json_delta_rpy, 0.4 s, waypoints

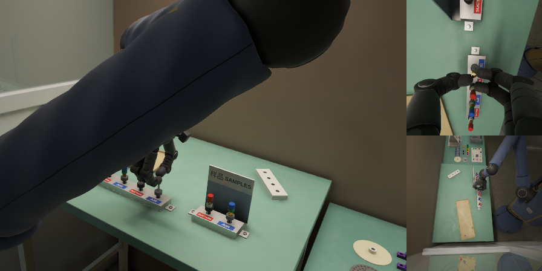R 337 -608 72, 1 0 -100, -69 72 -1, 3, tips 0 -14 158, 15 13 160, -15 11 160. Base. Camera -394 -479 501, 88 -30 -37, -28 -95 9

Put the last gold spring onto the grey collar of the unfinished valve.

{"arm": {"position": {"x": 0.4, "y": 0.3, "z": -5.5}, "rotation": {"roll": -0.1, "pitch": 0.0, "yaw": 0.0}, "grip": 0.01, "thumb": {"thumb_x": 0.0, "thumb_y": 0.2, "thumb_z": -0.4}, "index": {"index_x": 0.0, "index_y": -1.4, "index_z": 0.0}, "middle": {"middle_x": 0.0, "middle_y": -0.1, "middle_z": 0.1}}, "base": {"forward": 0.1, "left": 0.0, "turn_left": 0.0}}
